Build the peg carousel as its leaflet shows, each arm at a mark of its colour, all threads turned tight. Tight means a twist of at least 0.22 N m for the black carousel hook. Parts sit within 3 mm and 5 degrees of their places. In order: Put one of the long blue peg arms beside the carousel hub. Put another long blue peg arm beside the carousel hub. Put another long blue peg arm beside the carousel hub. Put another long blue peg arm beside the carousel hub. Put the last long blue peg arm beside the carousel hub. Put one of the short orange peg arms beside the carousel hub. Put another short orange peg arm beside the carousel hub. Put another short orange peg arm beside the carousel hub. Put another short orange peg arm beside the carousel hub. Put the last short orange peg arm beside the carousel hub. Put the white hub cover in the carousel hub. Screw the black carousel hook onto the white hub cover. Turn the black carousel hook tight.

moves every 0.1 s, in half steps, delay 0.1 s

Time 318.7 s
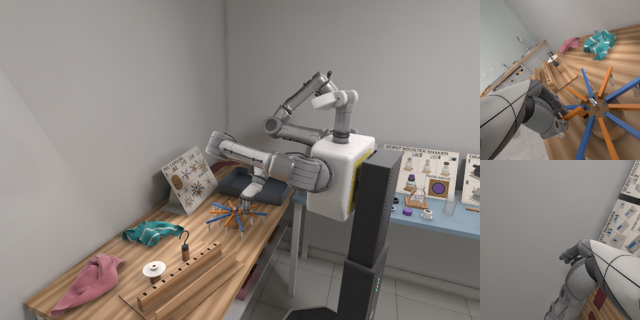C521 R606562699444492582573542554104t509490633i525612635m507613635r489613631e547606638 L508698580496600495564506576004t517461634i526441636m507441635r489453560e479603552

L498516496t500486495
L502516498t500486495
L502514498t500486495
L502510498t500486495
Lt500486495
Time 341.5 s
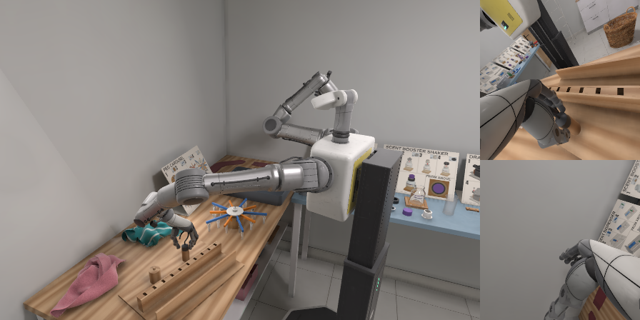C521 R606561698444492582573541554104t509490633i525612635m507613635r489613631e547606638 L440705521501600500401501489033t514476634i525428636m506426635r489427632e461609469

Lt501497501i500506500m500505500r500506500
Lt501497501i500506500m500505500r500506500
Lt501496500i500501499m500505500r500506500
Lt500495498i500505498m500501499
Lt501487497i499509497m500503498
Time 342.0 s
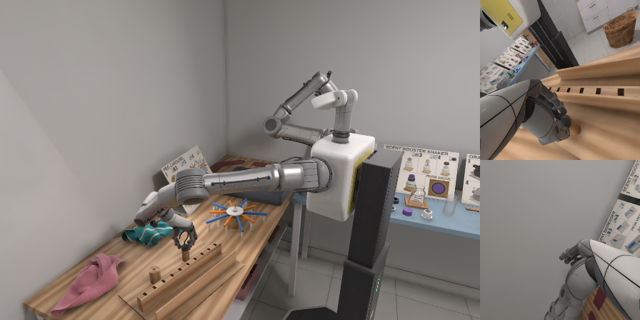C521 R606561698444492582573542554104t509490633i525612635m507613635r489613631e547606638 L440705521501600500401501489024t515473635i525433636m506432636r489436632e461609469

Lt501485496i499510497m500504498
Lt501486497
Lt501486496i498511497m500506498r500501500
L502484500t501486496
L502468502t501485496
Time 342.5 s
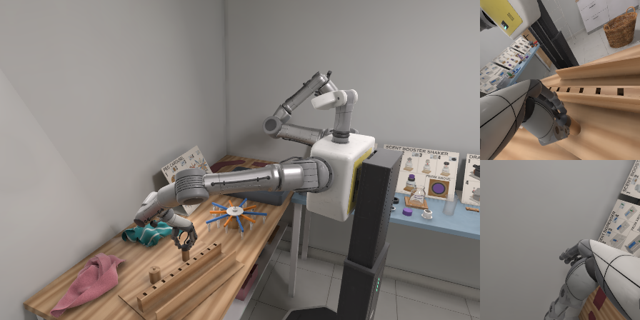C521 R606561698444492582573541554104t509490633i525612635m507613635r489613631e547606638 L440705521501600500401501489022t515471634i526433636m507432635r489438632e461609469

L502452502t501484496i498512496
L506440506500498500500t501482495i498513496m500506498
L522430523500492500500t501481495
L537428546500484500500t502480494m499507497
L559452574500474500500t502480494e501474508
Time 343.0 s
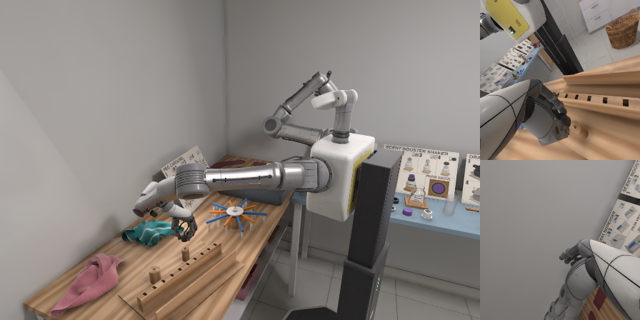C521 R606561698444492582573541554104t509490633i525612635m507613635r489613631e547606638 L441692523500600500401500487021t515471634i525434636m507432635r489439632e462602465

L574480595500466500500t502480494e495486522
L581494605500464500500t502480494i498513495
L581498605502464500500t501481494
L581498605502462498500t501481494
L583498605502462498500t501481495
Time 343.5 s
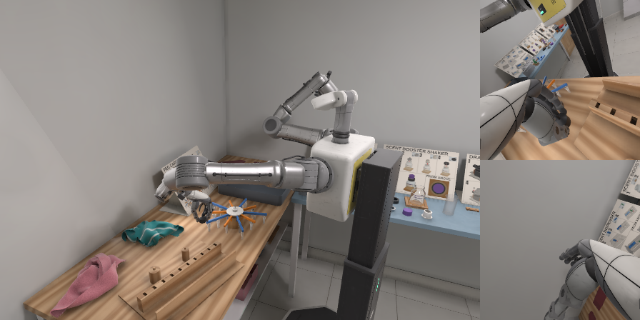C521 R606561699444492582573542554104t509490633i525612635m507613635r489613631e547606638 L457686544499600499408499462021t515470634i525434636m506432635r489439632e462597469

L583498605502462500500t501480495
L583498605504462500500t501480495e492492563
L583498605504464500500t501480494e493488577
L581500603502464500500t501480494
L570506590502468502500t501480494
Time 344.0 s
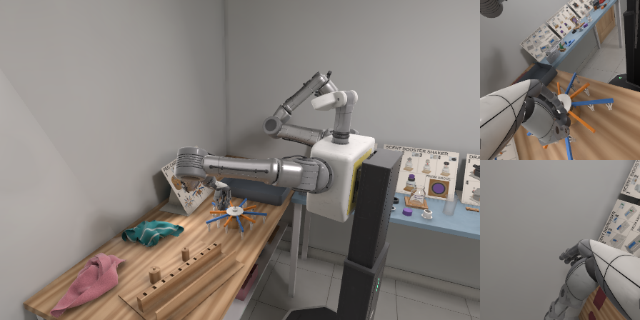C521 R606561698444492582573542554104t509490633i525612635m507613635r489613631e547606638 L479686572500600499427500432021t515471634i525434636m506433635r489439632e460595485

L557516570502474502500t501480494
L537524544502484500500t501480494
L517526521504492500500t501480494
L506518506t501480494
Lt501480494
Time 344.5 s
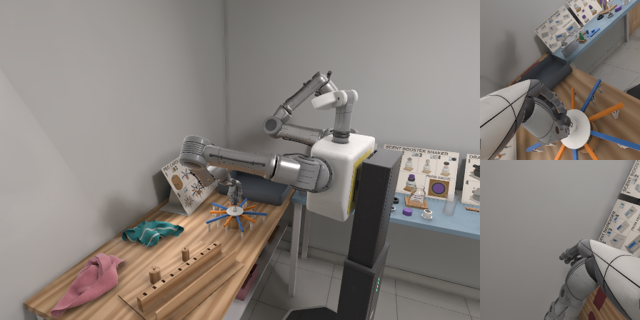C521 R606562699444492582573542554104t509490633i525612635m507613635r489613631e547606638 L493690592501600499444500417021t515471634i525434636m506433635r489439632e460593503

Lt501480494
Lt501480494
Lt501480494
L504502500500500502500t501480494
L506506500t501480494m501506498
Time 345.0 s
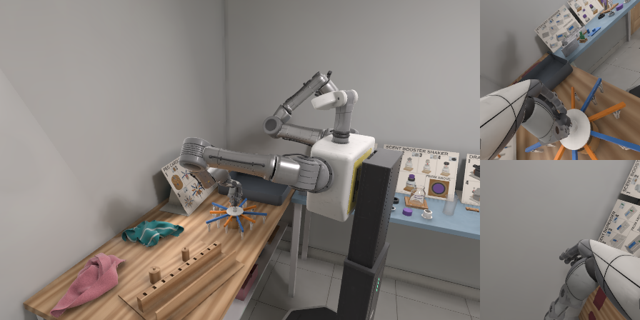C521 R606561699444492582573542554104t509490633i525612635m507613635r489613631e547606638 L494691592501600500444500417021t515471634i525434636m506433635r489439632e460594503

L504506500t501480494
L504506498t501480494
L502508498t501480494
L502510498t501480494
Lt501480494
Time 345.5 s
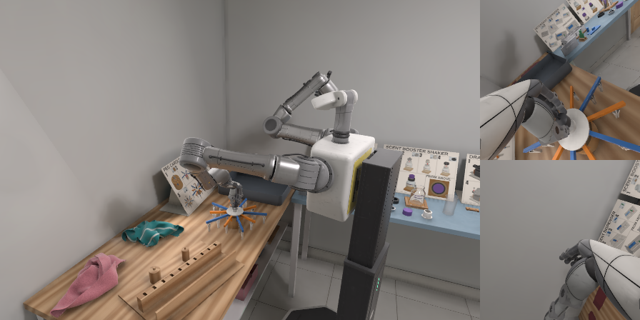C521 R606561699444492582573542554104t509490633i525612635m507613635r489613631e547606638 L494693592500600500444500417021t515471634i525434636m507432635r489439632e460595504

Lt501480494
Lt501480494
Lt501480494
Lt501480494
Lt501480494
Lt501480494
L502498498t501480494
Lt501480494
Lt501480494
L502498498t501480494
Lt501480494
L502502498t502472490i497517494m499509496
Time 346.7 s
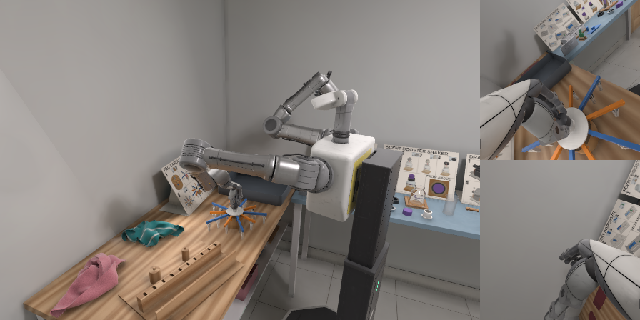C521 R606561699444492582573542554104t509490633i525612635m507613635r489613631e547606638 L494694592500600500444500417021t515471634i525434636m507432635r489439632e460595504

L502508498t502469489i497519493m499510496
L500512498500514500500t503468488i497520493m499512496r500501500
L500512498500538500500t503468488i497521492
L500510496498568500500t503468488
L498512496498594500500t503468488
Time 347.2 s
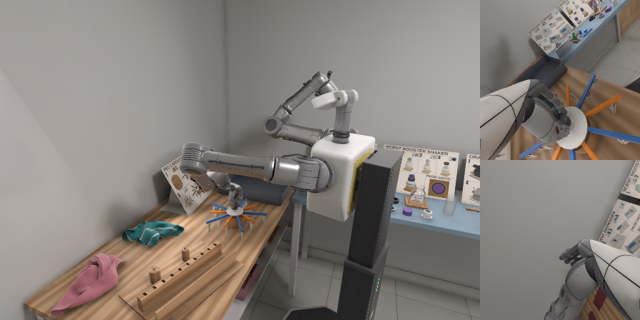C521 R606561699444492582573542554104t509490633i525612635m507613635r489613631e547606638 L494696592500600500434500425020t515470634i526435636m506433635r489440632e459600504

L498512496498608500500t503468488m500511495
L498510496500614500500t503468488
L498510498498614500500t503468488
L498510498498614502500t503468488m499511496
L498510500498616502500t503468488
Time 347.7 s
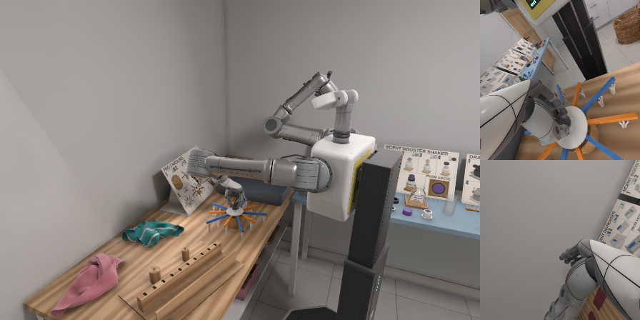C521 R606561699444492582573542554104t509490633i525612635m507613635r489613631e547606637 L494696591501600501401501512020t515470634i526435636m507432635r489440632e463610522

L498510500498614502500t504468488e547492603
L500510500498614502500t503468488e548482591
L500510500498614504500t504468488
L500510500500614502500t504468488
L502510500500614502500t504468488
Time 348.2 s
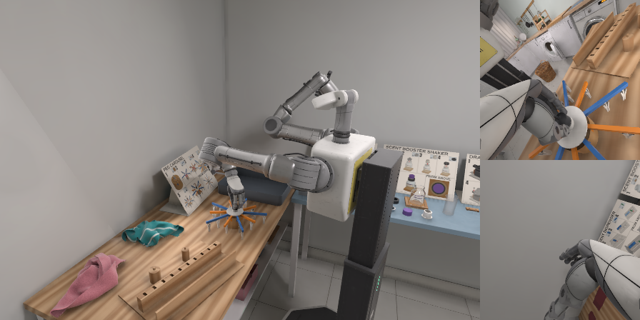C521 R606561699444492582573542554104t509490633i525612635m507613635r489613631e547606637 L493696591500600500463500593020t515470634i526435636m506432635r489440632e474606545

L502510502500616502500t504468488
L502510502498616502500t503468488e530458532
L504510500498614502500t503468488e526454522
L504510500500614500500t503468488e517456509
L502510500500614498500t503468488
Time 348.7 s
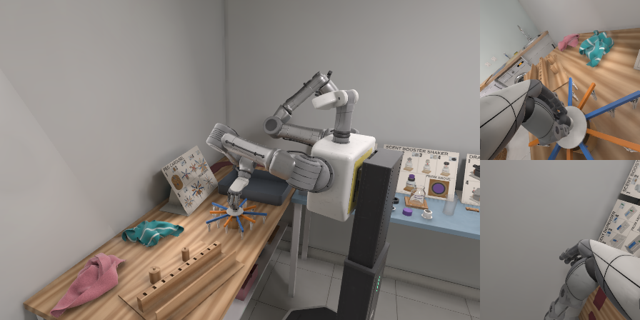C521 R606561699444492582573542554104t509490633i525612635m507613635r489613631e547606637 L493696592499600500563501577020t515469634i526435636m506432635r489440632e481593553

L504510498500614500500t503468488
L504510498500616500500t503468488
L504510498498614500500t503468488
L504510498498614500500t503468488e483464461
L502510498500614498500t503468488e481466453
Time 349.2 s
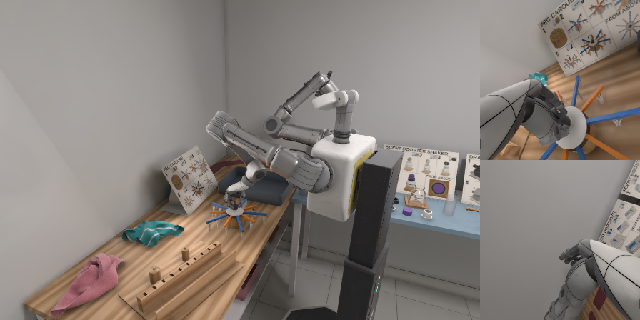C521 R606561699444492582573542554104t509490633i525612635m507613635r489613631e547606638 L493696592499600500598501482020t515470634i526435636m506433635r489440632e481580548

L502510496500616498500t503468488m500510496
L504510496500614498500t503467488e455496419
L502508496498602498500t503467488e446518407
L500504496500584500500t503467488i496519493e457520423
L500502496502556500500t501483496i498510497m500505499e477514455
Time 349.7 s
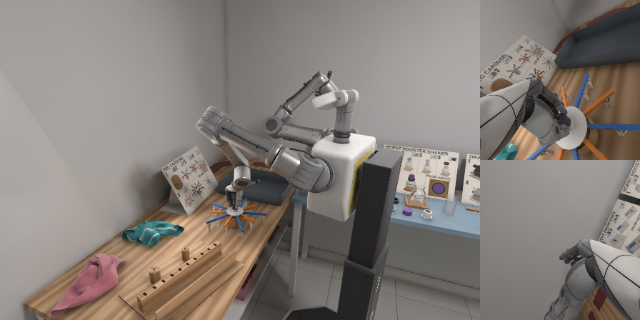C521 R606561699444492582573542554104t509490633i525612635m507613635r489613631e547606637 L494696592499600499535499406020t515470634i526436636m506433635r489440632e473574530

Lt500499500i500501500m500501500
L500502498500506498500t500501500i501500500m500500499r500499500
Lm500499499
Lt500500499i500499499r500498500
Lm500498500r500498500
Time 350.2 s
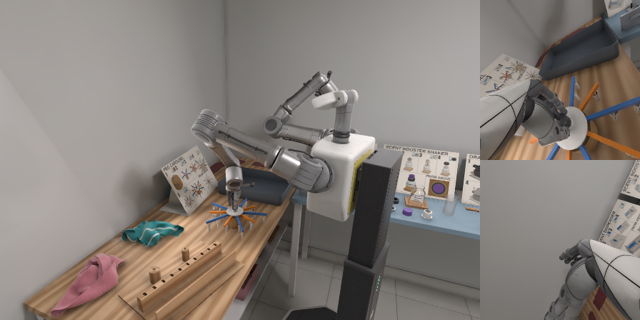C521 R606561699444492582573542554104t509490633i525612635m507613635r489613631e547606638 L494696592500600499511499401024t515473634i526434636m506432635r489440632e470575524

Lt500503499i500495499m500495500r500494500
Lt499504500i499491500m500493501r500491500
Lt500503501i499491500m500496501r500491500
Lt500499500i499496500m500499500r500491500
L502496498502486500500t500501500i499496500m500497500r500491500e489520487
